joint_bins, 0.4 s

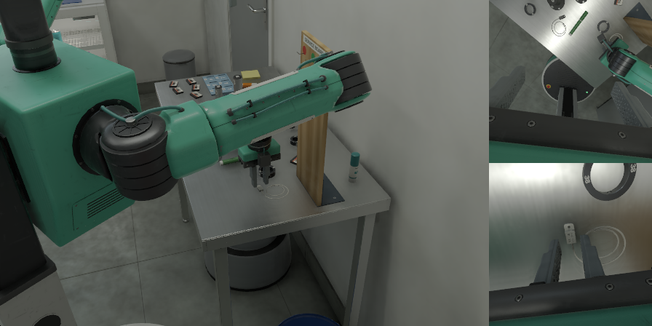R joints 96 20 -127 99 -89 55 12, 545 -88 34, 0 -1 -100, 90 -44 0, 25. L joints 128 23 -104 80 -56 98 -124, 594 96 514, 0 0 -100, 0 -100 0, 110. Torso joints 669. Camera -253 -788 821, 60 57 -56, 67 -74 -3

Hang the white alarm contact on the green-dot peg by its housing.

123 126 127 124 126 126 130 58 128 128 127 129 128 127 128 255 130
